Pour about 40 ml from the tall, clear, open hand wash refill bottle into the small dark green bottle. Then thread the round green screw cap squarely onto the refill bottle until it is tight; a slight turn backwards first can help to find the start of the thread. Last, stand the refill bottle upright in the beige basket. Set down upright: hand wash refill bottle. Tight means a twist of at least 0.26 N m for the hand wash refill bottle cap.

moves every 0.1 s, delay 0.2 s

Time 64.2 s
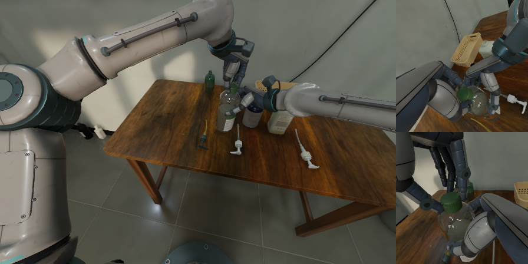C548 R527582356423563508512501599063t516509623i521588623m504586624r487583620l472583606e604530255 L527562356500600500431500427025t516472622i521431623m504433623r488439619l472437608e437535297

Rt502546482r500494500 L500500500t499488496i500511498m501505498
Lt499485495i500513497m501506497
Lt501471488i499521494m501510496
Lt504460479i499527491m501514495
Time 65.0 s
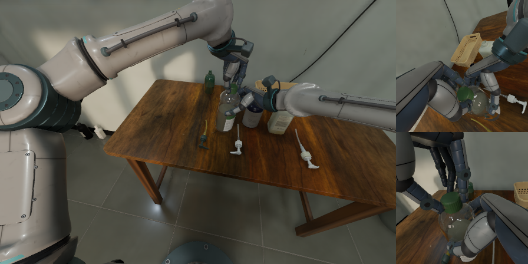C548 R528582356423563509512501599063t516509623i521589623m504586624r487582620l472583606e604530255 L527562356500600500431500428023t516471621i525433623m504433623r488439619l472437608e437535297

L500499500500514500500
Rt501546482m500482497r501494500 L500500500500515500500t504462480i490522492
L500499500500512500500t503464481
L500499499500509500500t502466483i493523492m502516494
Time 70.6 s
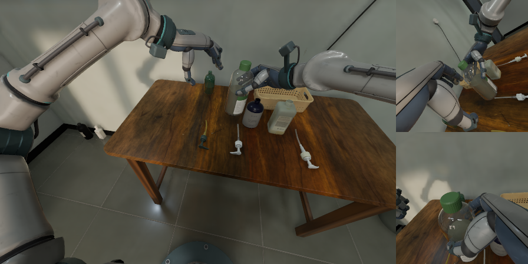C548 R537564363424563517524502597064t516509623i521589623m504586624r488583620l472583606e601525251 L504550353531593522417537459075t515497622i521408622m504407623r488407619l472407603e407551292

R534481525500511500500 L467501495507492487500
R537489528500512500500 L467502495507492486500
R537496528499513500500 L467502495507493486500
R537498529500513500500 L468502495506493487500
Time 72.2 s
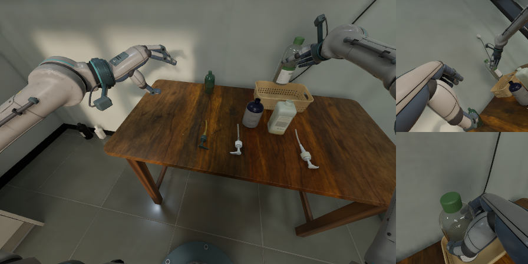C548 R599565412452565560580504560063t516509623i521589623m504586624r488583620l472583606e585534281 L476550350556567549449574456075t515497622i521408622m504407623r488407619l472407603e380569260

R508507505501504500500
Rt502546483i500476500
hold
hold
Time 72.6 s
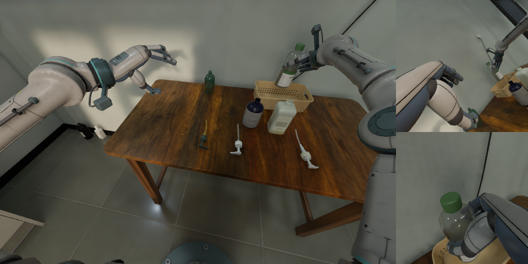C548 R604571417457564563584504554063t516509623i521589623m504586624r488583620l472583606e583543288 L476550350556567549449574456075t515497622i521408622m504407623r488407619l472407603e380569260

R500507501499500500500
R500516501499500499500
R501527502499500499500
R501533502499500499500
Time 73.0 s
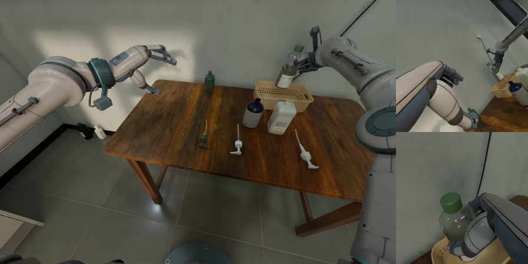C548 R604574417457565563584504554063t515509623i521589623m504586624r488583620l472583606e583543288 L476550350556567549449574456075t515497622i521408622m504407623r488407619l472407603e380569261

R501534501
R500528500
R500521499
R500513499
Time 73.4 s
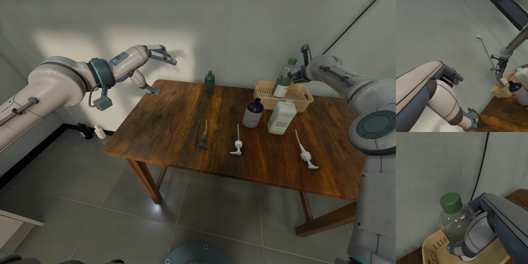C548 R605588418458566562584504554063t515509623i521589623m504586624r488584620l472583606e583547290 L476550350556567548449574456075t515497622i521408622m504407623r488407619l472407603e380569260

R500506499
hold
hold
hold
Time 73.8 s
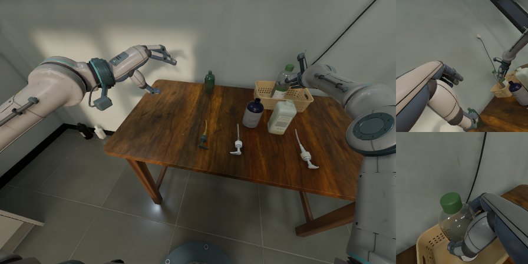C548 R605593418458566562584504553063t515509623i521589623m504586624r488584620l472583606e584549290 L476550350556567548449574456075t515497622i521408622m504407623r488407619l472407603e380569260

hold
hold
R499498499
hold
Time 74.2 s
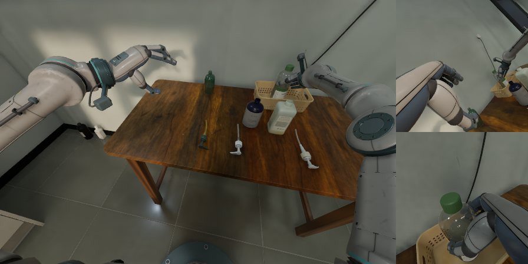C548 R605593418458566562584504553063t515509623i521589623m504586624r488584620l472583606e584549290 L476550350556567548449574456075t515497622i521408622m504407623r488407619l472407603e380569261

hold
R500498500
hold
hold
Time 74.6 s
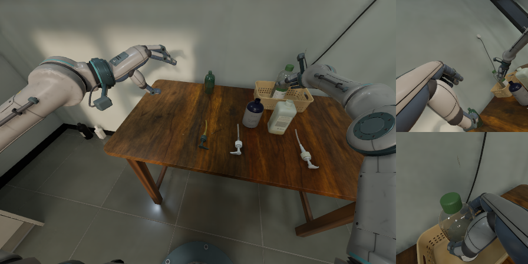C548 R605593417458566562584504553063t515509623i521589623m504586624r488584620l472583606e584548290 L476550350556567548449574456075t515497622i521408622m504407623r488407619l472407603e380569261

R500501499
R500503499
R500505499
R500504500
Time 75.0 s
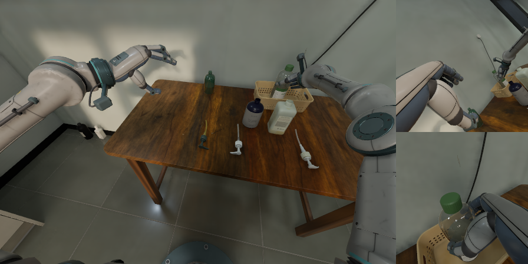C548 R604594418458566562584504553063t515509623i521589623m504586624r488584620l472583606e584548290 L476550350556567549449574456075t515497622i521408622m504407623r488407619l472407603e380569261

R500504500
R500504499
R500504499
R500503499
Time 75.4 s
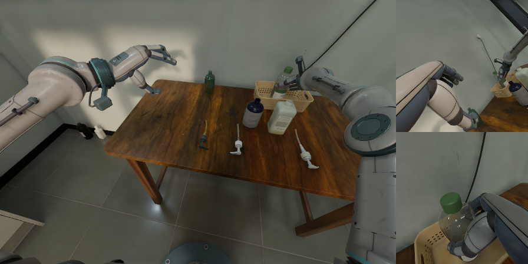C548 R604596418458566562584504553063t515509623i521589623m504586624r488584620l472583606e584549291 L476550350556567548449574456075t515497622i521408622m504407623r488407619l472407603e380569261

R500504500
R500499499
hold
hold
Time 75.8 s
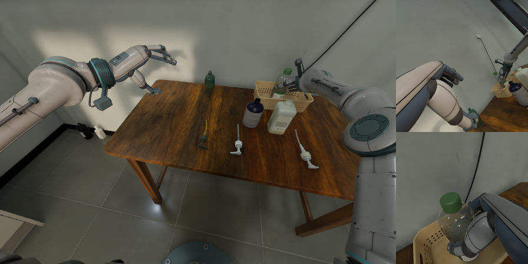C548 R605597418458566562584503553063t515509623i521589623m504586624r488584620l472583606e584550291 L476550350556567549449574456075t515497622i521408622m504407623r488407619l472407603e380569261

hold
hold
Rt505546483
Rt504545484i499478500m500482497
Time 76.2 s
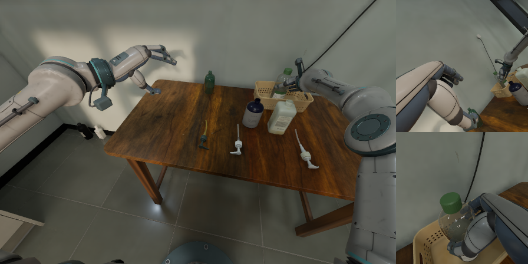C548 R605597417458566562584504553063t515509623i521589623m504586624r488584620l472583606e584549291 L476550350556567549449574456075t515497622i521408622m504407623r488407619l472407603e380569261

R499500500t501523496i500489501m500491499r500498500
Rt499500500i500501500m500501500r500501500
Rt500498500i500502500m500503500r500503500l500502499
R500500500t501497499i500504499m500505500r500505500l500504499
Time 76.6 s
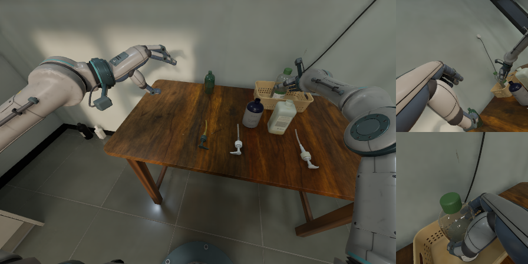C548 R604597418458566562584503553065t515508623i521589623m504587624r488584620l472583606e584549291 L476550350556567549449574456075t515497622i521408622m504407623r488407619l472407603e380569261

Rt501489499i500509498m500511500r500512500l500508497
Rt501481497i500515495m500515499r500513500l500512495
Rt500487499i500510497m500510499r500512499
Rt500496499i500501499r500507499l500508496
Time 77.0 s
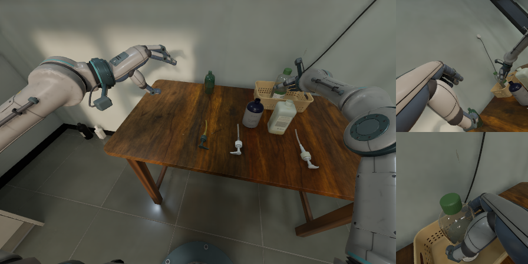C548 R604597418458566562584504553082t515499623i521597621m504596624r488593621l472589604e584550291 L476550350556567549449574456075t515497622i521408622m504407623r488407619l472407603e380569261

Rt500502501i500497501
hold
hold
Rt500501500
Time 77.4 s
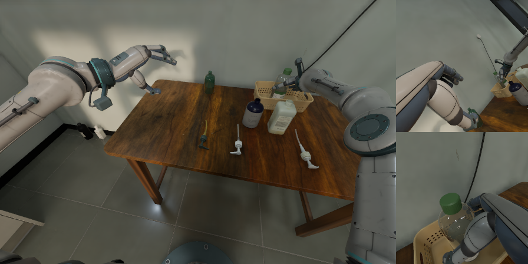C548 R604597418458566562584504553093t515491622i521602619m504603623r487602620l472599600e584550291 L476550350556567549449574456075t515497622i521408622m504407623r488407619l472407603e380569261

hold
R500499500
R502495497
R506488491
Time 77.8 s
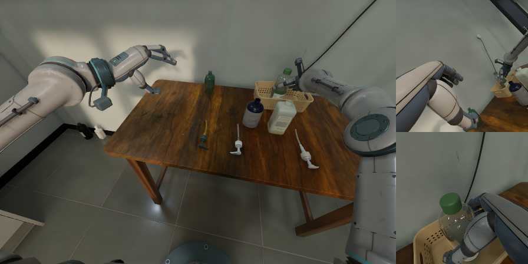C548 R604597418458566562584504553093t515492622i521602620m504603623r487602620l472600599e584550291 L476550350556567549449574456075t515497622i521408622m504407623r488407619l472407603e380569261

R511479484
R515470477
R518466473
R518465472
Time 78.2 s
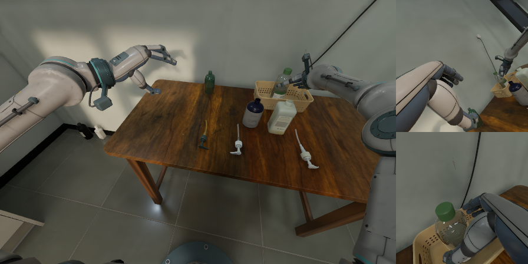C548 R608590413458566563585504553093t515492622i521602620m504603623r487602620l472600599e586544287 L476550350556567549449574456075t515497622i521408622m504407623r488407619l472407603e380569261

R519466472
R518467473
R516471477
R512478483
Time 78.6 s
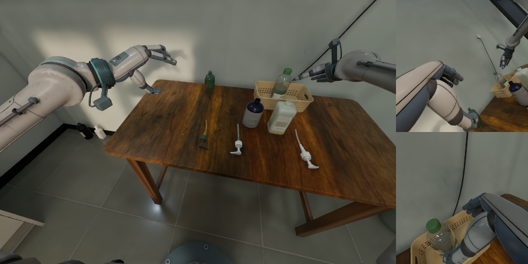C548 R616575401458566563585503553093t515492622i521602620m504603623r487602620l472600599e592533275 L476550350556567549449574456075t515497622i521408622m504407623r488407619l472407603e380569261

R507488490
hold
hold
R500500501
